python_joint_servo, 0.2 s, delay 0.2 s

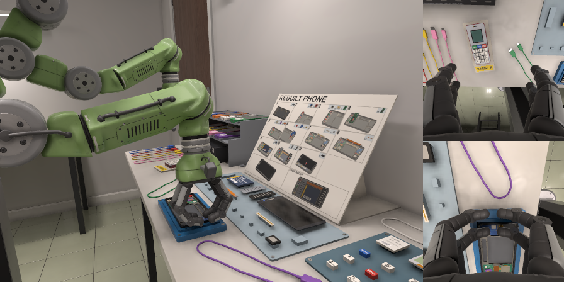R joints -9 -36 54 82 127 127 -38, 371 -183 23, 0 -13 -99, -100 -1 0, 10, tips 18 -13 130, 18 13 131, -18 13 131, -18 -14 131. L joints 15 -32 88 59 64 -153 140, 432 289 173, 0 0 -100, 0 -100 0, 126, tips 18 74 147, 18 -74 147, -18 -74 147, -18 74 147. Torso joints 730. Base. Camera 207 -693 303, 34 92 -19, 93 -36 -5
right.servo_j([-0.163, -0.630, 0.947, 1.438, 2.215, 2.222, -0.664])
right.gripper.move(0.010)
right.move_thumb(0.018, -0.013, 0.130)
right.move_index(0.018, 0.013, 0.131)
right.move_middle(-0.018, 0.013, 0.131)
right.move_ring(-0.018, -0.014, 0.131)
left.servo_j([0.255, -0.560, 1.536, 1.028, 1.125, -2.674, 2.441])
left.gripper.move(0.126)
left.move_thumb(0.018, 0.074, 0.147)
left.move_index(0.018, -0.074, 0.147)
left.move_middle(-0.018, -0.074, 0.147)
left.move_ring(-0.018, 0.074, 0.147)
torso.move(0.730)
base.move(0.000, 0.000, 0.000)

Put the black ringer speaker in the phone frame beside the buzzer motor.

right.servo_j([-0.045, -0.554, 0.984, 1.350, 2.191, 2.242, -0.801])
right.gripper.move(0.022)
right.move_thumb(0.018, -0.019, 0.131)
right.move_index(0.018, 0.019, 0.131)
right.move_middle(-0.018, 0.019, 0.131)
right.move_ring(-0.018, -0.020, 0.131)
left.servo_j([0.254, -0.558, 1.535, 1.027, 1.125, -2.673, 2.441])
